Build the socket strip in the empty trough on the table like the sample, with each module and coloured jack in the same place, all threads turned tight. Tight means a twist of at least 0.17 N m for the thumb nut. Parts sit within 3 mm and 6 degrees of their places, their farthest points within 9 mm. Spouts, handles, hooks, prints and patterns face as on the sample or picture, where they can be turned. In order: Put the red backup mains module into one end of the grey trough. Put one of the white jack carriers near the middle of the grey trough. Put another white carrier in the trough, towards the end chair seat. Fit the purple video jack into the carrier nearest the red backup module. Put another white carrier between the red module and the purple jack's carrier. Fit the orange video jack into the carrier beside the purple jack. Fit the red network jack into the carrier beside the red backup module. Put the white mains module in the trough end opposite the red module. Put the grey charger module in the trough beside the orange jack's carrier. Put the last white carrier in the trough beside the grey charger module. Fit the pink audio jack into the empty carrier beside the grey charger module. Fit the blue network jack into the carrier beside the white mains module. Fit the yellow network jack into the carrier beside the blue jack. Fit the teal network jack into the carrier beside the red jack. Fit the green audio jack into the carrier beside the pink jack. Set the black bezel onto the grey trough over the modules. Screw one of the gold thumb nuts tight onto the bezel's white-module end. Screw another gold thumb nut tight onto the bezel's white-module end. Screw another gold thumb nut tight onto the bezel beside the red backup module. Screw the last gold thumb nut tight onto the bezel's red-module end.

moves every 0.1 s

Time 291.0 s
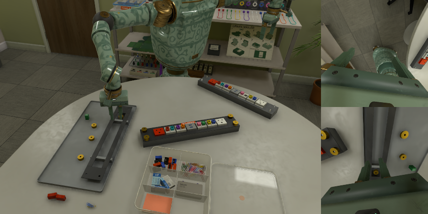C537 R449673458500600500401500489025e435590524 L654635602500600500428500430110e661592673

R443499524501507500500
R445500526501506500500
R446502528500505500500e487495523
R452508526500504500500e489502520
R461515522e494504511
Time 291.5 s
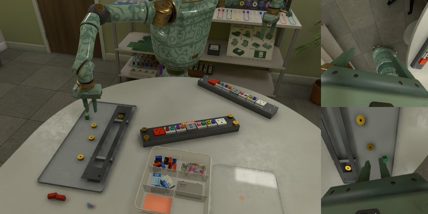C537 R420674471501600500400501500025e428587536 L654635602500600500428500430110e661592673

R475519514e498506503
R489517506
R497512502
hold
hold
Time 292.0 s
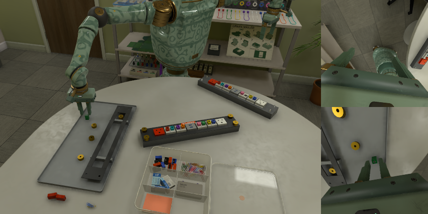C537 R413682475500600500400500500025e428589536 L654635602500600500428500430110e661592673

R500499500
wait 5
R500503501500501500500
R501506502499502501500
R501508501
R500507501
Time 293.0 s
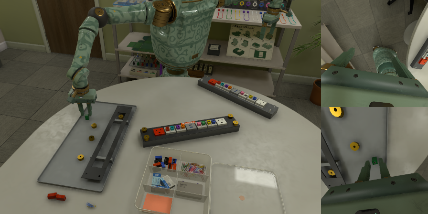C537 R414684476499600499400499502025e428590535 L654635602500600500428500430110e661592673

R499504500
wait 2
R500500501500500500482
hold
R500500500
hold
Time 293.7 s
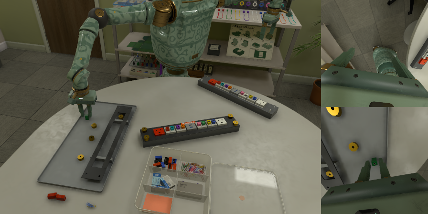C537 R413685476499600499400499502025e428590535 L654635602500600500428500430110e661592673

hold
hold
hold
hold
R500489500
R502477500
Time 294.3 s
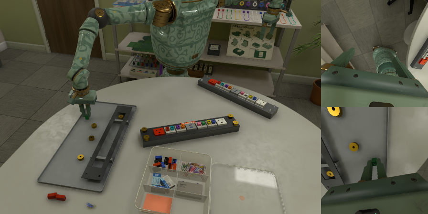C537 R413684475499600499400499502014e428590535 L654635602500600500428500430110e661592673

R510465499500499500500
R522460497e497482512
R539468495501497500500
R554481494501496499500
R561492494500494499500
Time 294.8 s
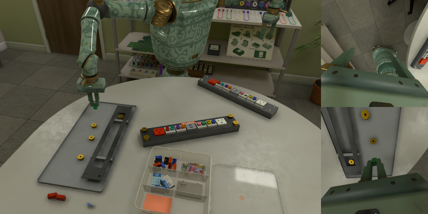C537 R429667474499600500400499498014e428581539 L654635602500600500428500430110e661592673

R562497496500493499500
R563500498500492499500e506505486
R563500498500492499500e507509483
R563500499500492500500e510510479
R563500501500492500500e512512477
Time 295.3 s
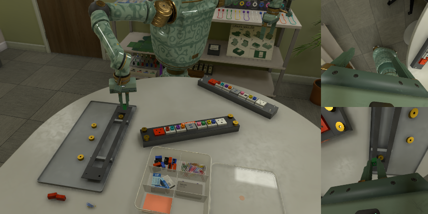C537 R463667472499600500401499484014e431583531 L654635602500600500428500430110e661592673

R563500503500492499500
R563499504500491499500
R562500506500491500500
R561500507500492500500
R562500508500492499500
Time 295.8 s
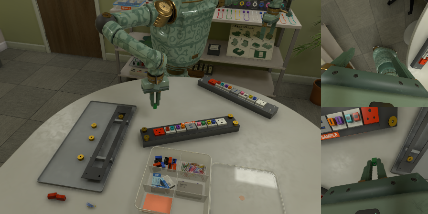C537 R497667475499600500405499468014e441592517 L654635602500600500428500430110e661592673

R562500509500492499500
R561500511500492499500
R561499513500492500500
R561499514500492500500e545521475
R561499515500492499500
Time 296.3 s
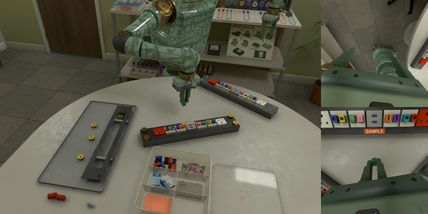C537 R530667481499600500411499455014e461606502 L654635602500600500428500430110e661592673

R560499517500491499500
R559500519500492500500
R559500520500492499500
R559499521500492499500
R558500522500492499500
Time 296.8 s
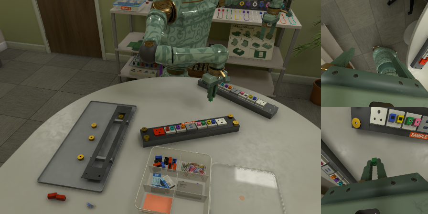C537 R563667491500600500419500441014e490613495 L654635602500600500428500430110e661592673

R557500523500492499500
R557499525500492499500
R557499527500492499500
R556500528500494499500
R554500527499495499500
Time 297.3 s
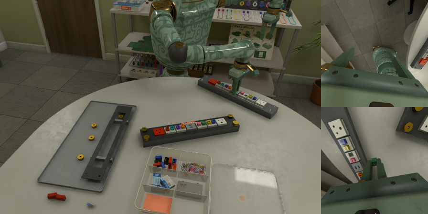C537 R594666505500600501428500431014e522614499 L654635602500600500428500430110e661592673

R546505524
R537511521500498499500
R521515513
R507515504
R500510499
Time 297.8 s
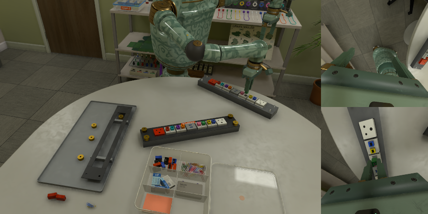C537 R610672514500600500431500428014e538617507 L654635602500600500428500430110e661592673

R499504500
hold
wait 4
R499499500
hold
hold
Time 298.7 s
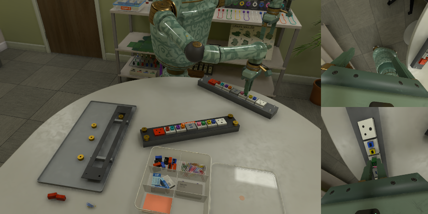C537 R610673514500600500430501428014e537617507 L654635602500600500428500430110e661592673

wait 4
R500502500
R500505500
R500506501499500501500
R499505501
R499505501500501500500
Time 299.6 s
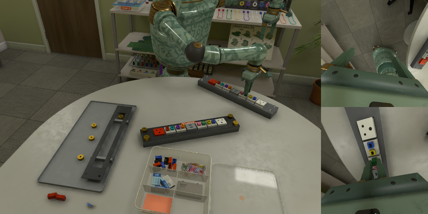C537 R610675514500600500430499428014e538618508 L654635602500600500428500430110e661592673

R499507500
R499509500
R499510500
R499512500
R499514500e501502501
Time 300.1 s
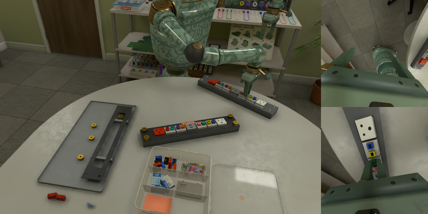C537 R610678514500600500430500429014e538620508 L654635602500600500428500430110e661592673

R499513500
hold
R499507500
R499502500
R499501500
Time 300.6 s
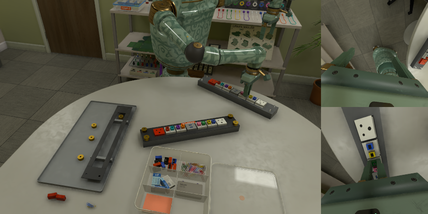C537 R610679514500600500430500429014e538619508 L654635602500600500428500430110e661592673

hold
hold
hold
R499501501500499500510
R499501501500499500508
hold
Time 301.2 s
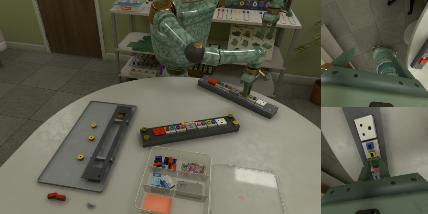C537 R610679514500600500430500428024e538619508 L654635602500600500428500430110e661592673

hold
R500498500
R498491499
R493483497500501500540
R476483490500502500540
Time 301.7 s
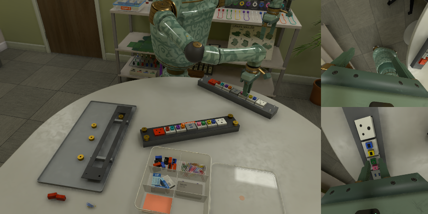C537 R609675514500600500430500429040e536617506 L654635602500600500428500430110e661592673

R459488482500503500540
R448493477500506500523
R445497476501508501500
R443500476501509501500
R443500475500510501500
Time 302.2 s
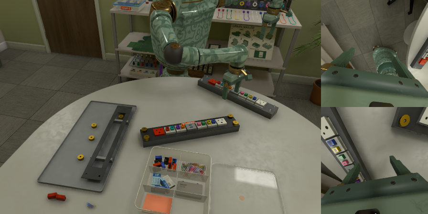C537 R583672502500600500422500437085e510615496 L654635602500600500428500430110e661592673

R443500475500511501500
R442500475500511500500
R442500475500510500500
R443499475500510501500
R444500476501511501500
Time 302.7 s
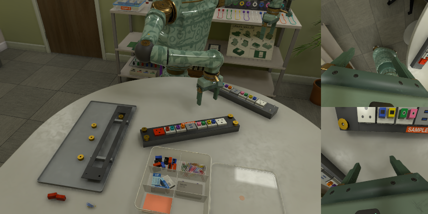C537 R552672488500600500412500453085e480611496 L654635602500600500428500430110e661592673

R445500475500511501500
R443500475500511501500
R444499476500510500500
R444499476500510500500
R444499476500511501500
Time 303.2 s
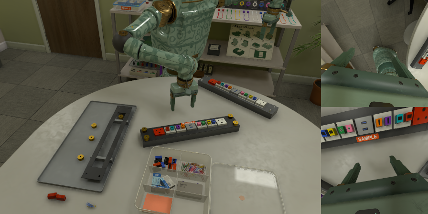C537 R522672474500600500404500472085e457604504 L654635602500600500428500430110e661592673

R444499475500511501500
R444499475500511500500
R444500476500510500500
R444500476500510501500
R444500475500511501500
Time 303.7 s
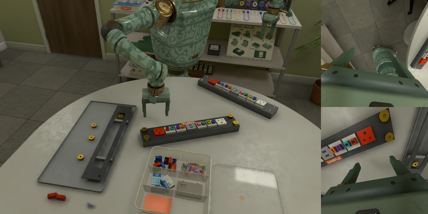C537 R492672461500600501400500491085e445597513 L654635602500600500428500430110e661592673

R444499475499511500500
R444499476499510500500
R444499475500510501500
R445500475500509501500
R447503476499507500500
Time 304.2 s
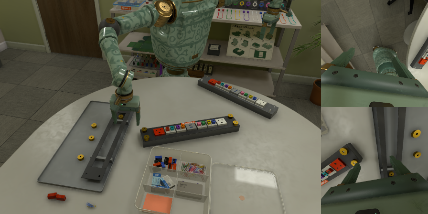C537 R462672447500600501401500511085e444596514 L654635602500600500428500430110e661592673

R457513481499505501500
R469522487500503501500
R484523492
R495518497
R500510500
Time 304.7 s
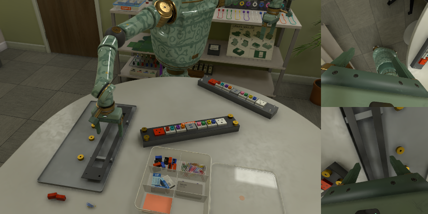C537 R447681441500600501401500516085e450603509 L654635601500600500428500430110e661592673

hold
hold
hold
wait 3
R501500501
hold
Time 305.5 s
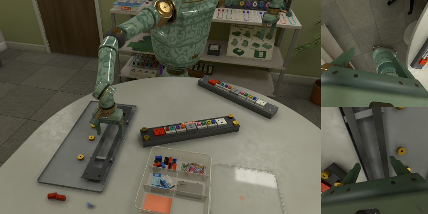C537 R448682441500600500401500516085e450603509 L654635602500600500428500430110e661592673

hold
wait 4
R499503502500501500500
R498506503
R499508502
R500507501
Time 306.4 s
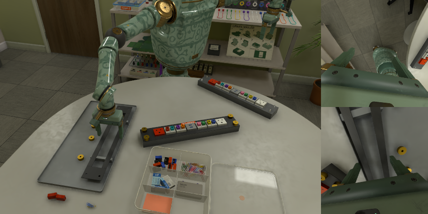C537 R447684442500600500401500516085e450604509 L654635602500600500428500430110e661592673

R500504500
hold
R500500500
R500500501499500500480
hold
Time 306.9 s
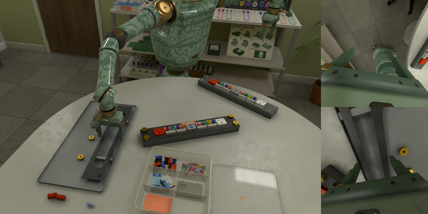C537 R447686442500600500401500516077e450604509 L654635602500600500428500430110e661592673

hold
hold
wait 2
R500489500
R502478500
R510467504
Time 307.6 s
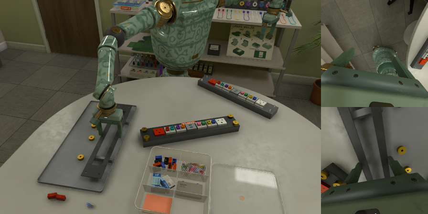C537 R448681442500600499401500516075e448602510 L654635601500600500428500430110e661592673

R523463509500498499500
R539472515501496499500
R551485521501494500500
R557494523500491500500
R557498524500490499500
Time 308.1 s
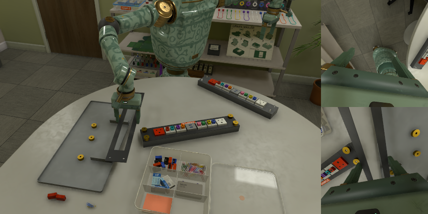C537 R469670450499600499400499507075e443594515 L654635602500600500428500430110e661592673

R557500525501489499500
R557500526501489499500
R557500526501489500500
R556499526501489500500
R556499527501488499500
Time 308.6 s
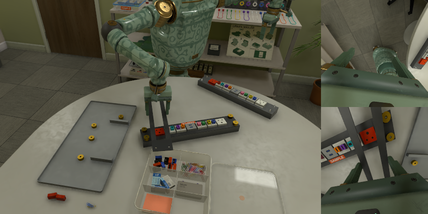C537 R500670463499600500401499487075e447598511 L654635602500600500428500430110e661592673

R555499528500489499500e520512485
R554499528500489499500
R555498528500489500500
R554500530501489500500
R554499530500489499500
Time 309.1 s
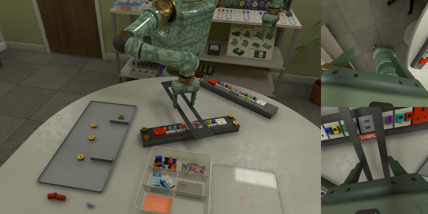C537 R529670479500600500406500467075e461606502 L654635602500600500428500430110e661592673

R553499530500489499500
R553499531500489500500
R552499531501489500500
R552499532501488499500
R552499533500489499500
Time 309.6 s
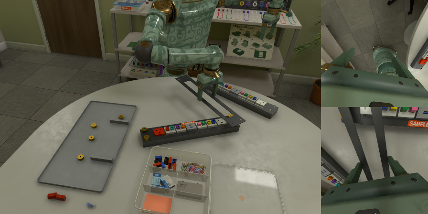C537 R558670496500600501415500448075e485614496 L654635602500600500428500430110e661592673

R552499533500489499500
R551499534500489499500
R550499534500489499500
R550499535500491500500
R548500534500493500500
